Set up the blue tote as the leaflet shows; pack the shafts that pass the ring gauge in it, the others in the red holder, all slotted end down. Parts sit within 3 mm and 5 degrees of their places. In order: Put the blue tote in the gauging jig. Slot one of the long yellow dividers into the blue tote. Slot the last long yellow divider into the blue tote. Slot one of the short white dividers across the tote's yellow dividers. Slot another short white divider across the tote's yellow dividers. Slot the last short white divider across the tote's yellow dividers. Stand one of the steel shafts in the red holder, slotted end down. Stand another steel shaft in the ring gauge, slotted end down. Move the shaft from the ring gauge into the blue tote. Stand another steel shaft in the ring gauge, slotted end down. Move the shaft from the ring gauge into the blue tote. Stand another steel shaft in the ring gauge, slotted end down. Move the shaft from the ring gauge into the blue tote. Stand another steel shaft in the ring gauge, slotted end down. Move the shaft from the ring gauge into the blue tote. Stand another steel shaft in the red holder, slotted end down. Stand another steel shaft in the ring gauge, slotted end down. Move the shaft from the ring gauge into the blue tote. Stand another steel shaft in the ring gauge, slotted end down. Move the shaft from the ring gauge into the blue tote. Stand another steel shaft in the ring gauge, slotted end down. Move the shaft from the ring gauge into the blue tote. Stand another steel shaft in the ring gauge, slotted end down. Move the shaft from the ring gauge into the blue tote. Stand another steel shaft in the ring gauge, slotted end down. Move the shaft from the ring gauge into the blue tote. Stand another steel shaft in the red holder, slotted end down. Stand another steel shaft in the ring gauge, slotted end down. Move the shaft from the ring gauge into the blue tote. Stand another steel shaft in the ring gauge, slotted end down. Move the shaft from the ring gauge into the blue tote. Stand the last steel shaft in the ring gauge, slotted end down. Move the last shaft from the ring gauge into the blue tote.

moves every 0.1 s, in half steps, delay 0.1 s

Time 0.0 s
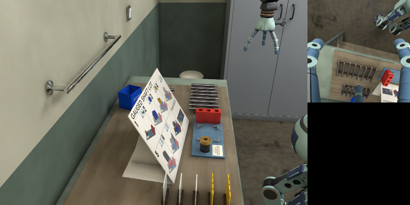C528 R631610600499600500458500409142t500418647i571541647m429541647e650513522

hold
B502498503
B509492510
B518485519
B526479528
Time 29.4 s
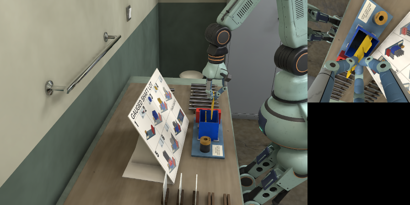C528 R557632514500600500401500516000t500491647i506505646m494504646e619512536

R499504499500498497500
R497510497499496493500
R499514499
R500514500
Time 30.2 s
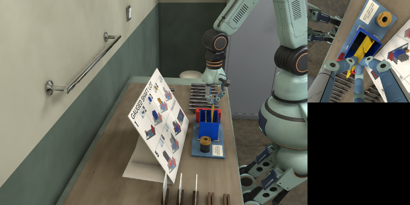C528 R556638513503600499401503515000t500491647i506505646m494504646e613514534

R500548500
R500548500
R500548500
R501544501
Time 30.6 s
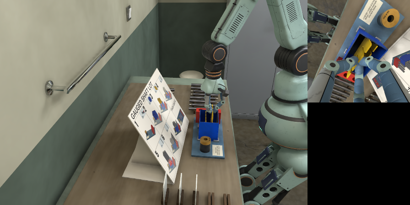C528 R556649513503600499401503515000t500491647i506505646m494504646e606517532

R501534501t499515492i486488490
R500520500t499515492
R499508499500500500500t499515492
Rt499515492
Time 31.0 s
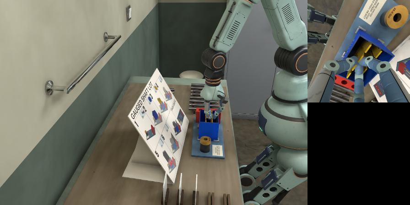C528 R556655514503600499401503515000t500491647i506504646m494504646e600520531

Rt499515492
Rt499515491
Rt500498499i503501500m496502500
Rt500496499i504502500
Rt500495499
Rt500495500i504502500m496502500
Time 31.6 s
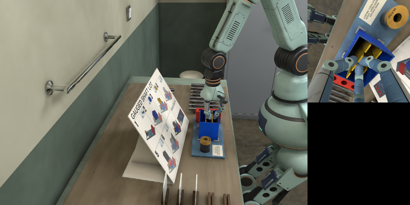C528 R556655513503600499401503515004t500488646i507505646m492505646e599520530

Rt500498501i504502500m496502500
Rt500501501i504502500
Rt500503501
Rt500502500
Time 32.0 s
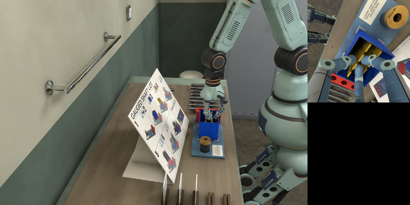C528 R556655513503600499401503515012t500485647i512508646m488508646e599520530

hold
Ri500499501m499500501
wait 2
R500476500t500490500i507504500m493503500
R499452496
